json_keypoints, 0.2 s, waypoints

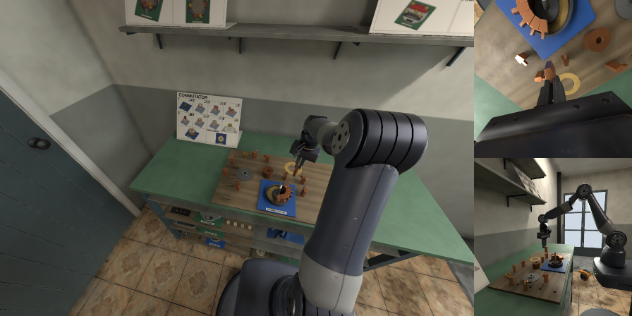R 558 -4 135, 0 0 -100, 37 93 0, 5. Base. Camera 20 171 690, 68 15 -72, 22 -98 0
{"arm": {"points": [557.7, -4.4, 254.9, 553.4, -15.9, 134.9, 562.8, 7.5, 135.0]}, "base": [0.0, 0.0, 0.000]}

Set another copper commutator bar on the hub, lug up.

{"arm": {"points": [526.4, 25.6, 262.4, 522.7, 16.7, 142.3, 529.8, 35.6, 142.4]}, "base": [0.2, 0.6, -0.001]}
